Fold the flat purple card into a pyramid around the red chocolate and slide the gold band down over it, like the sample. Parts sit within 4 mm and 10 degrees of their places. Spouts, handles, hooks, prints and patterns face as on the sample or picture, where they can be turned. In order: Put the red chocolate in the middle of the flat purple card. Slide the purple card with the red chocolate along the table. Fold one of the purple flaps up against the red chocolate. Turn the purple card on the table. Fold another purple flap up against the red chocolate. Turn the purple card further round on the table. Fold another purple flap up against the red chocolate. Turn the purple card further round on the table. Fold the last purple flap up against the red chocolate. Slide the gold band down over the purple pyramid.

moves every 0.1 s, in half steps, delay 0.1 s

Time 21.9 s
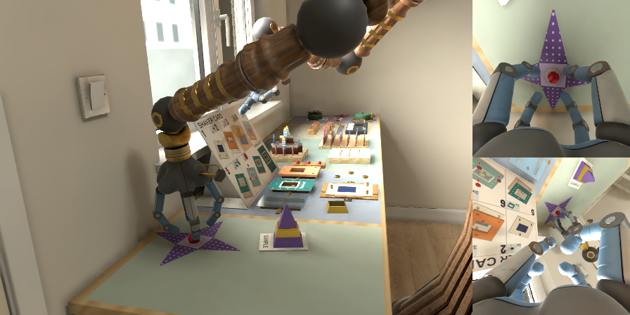C514 R502536539469579447460438432014t500500678i534500632m500534632r466500632e606509635 L466598475505599510526508404074t500548679i546500679m500454679r454500679e540488410

L504510506485500508500t500512500i513500500m500487500r487500500
L504516502i508500500
L504522500
L504524500
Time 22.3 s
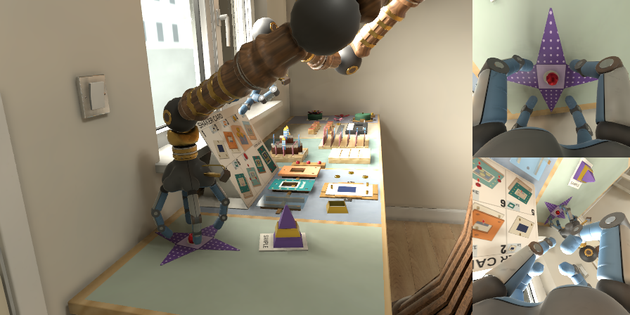C514 R502536539469579447460438432014t500500678i534500632m500534632r466500632e606509635 L466601476500600500525500403104t500562679i561500679m500439679r439500679e538487412

L504524502
L500518500
L502510501
R503500499 L504504497
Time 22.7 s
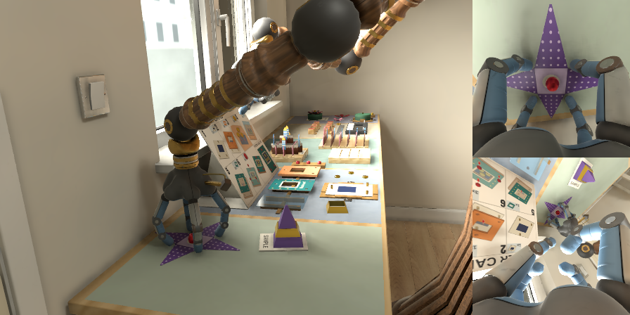C514 R502536539469579447460438432014t500500678i534500632m500534632r466500632e606509635 L466605476500600500525500403104t500562679i562500679m500438679r439501678e538490414

R503504495 L503504493r498499501
R501510485 L505504485
R500518473 L505504476
R499526464 L506504469r497502501e503496490
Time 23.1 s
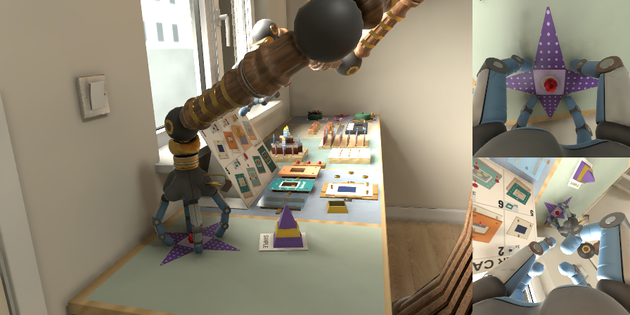C514 R502538537469579447460438432014t500500678i534500632m500534632r466500632e605510634 L467605474500600501525501403105t500562679i562499679m500438679r439498678e539490413

R498530457 L507504463i500502500
R497532454 L506504459r497503501
R497532454 L507504457i500502501r497504501
R499532455 L508504455
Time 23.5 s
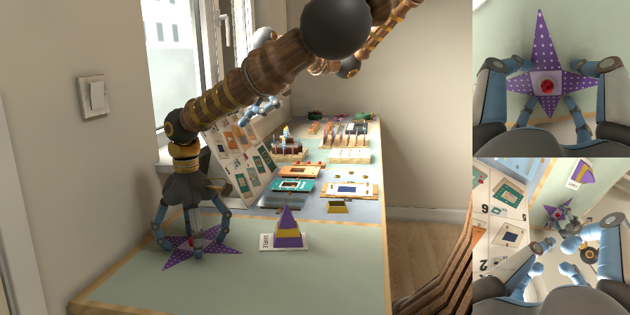C514 R501546527469579447459439432014t500500678i534500632m500534632r466500632e603513627 L467605466500600501525501403104t500562679i562499678m500438679r438498679e541489407

R499532455 L509506453i501502501
R498532457 L507506452r498503501
R499532455e483504474 L508506455
R499532455 L507506457r498504501
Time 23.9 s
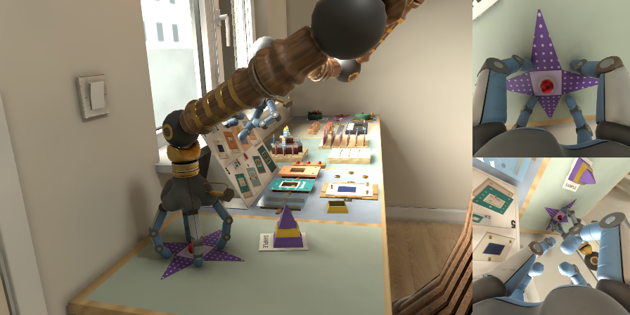C514 R500552518469579447460438432014t500500678i534500632m500534632r466500632e601515622 L468605458500600501525501403104t500562679i562499679m500438679r438499679e544489403

R498532457 L507506461i501503500e505496489
R499532455 L507506466498500499500
R498532457 L507506472
R496536463 L506506478
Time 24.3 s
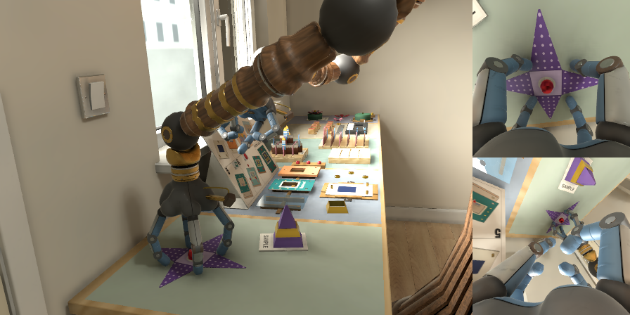C514 R499560508469579447460439432014t500500678i534500632m500534632r466500632e598517616 L469605451500600501525501403104t500562679i563500679m500438679r437500679e546487398

R496538467500498500500 L505506485
R493542472
R491546478 Li500503501
R492548480 L503506508
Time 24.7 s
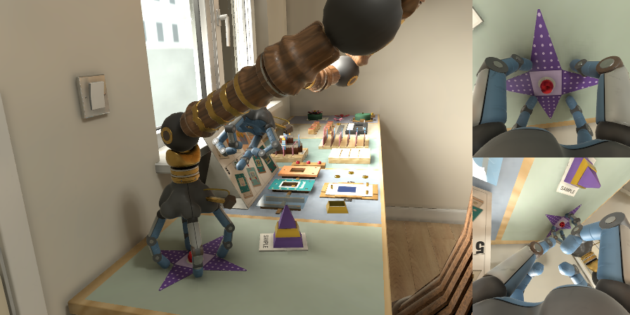C514 R498569500470579447460439432014t500500678i534500632m500534632r466500632e596518610 L469605449500600501525501403104t500562679i563500679m500438679r437500679e547487397

R491550482 L502504519
R491550482e491504478 L503496517
R491548482e489502477 L505486509t500497500i497497500m500502500r502497500
R491548482e488500474 L504470502t500492500i491497499m500508500r509496499
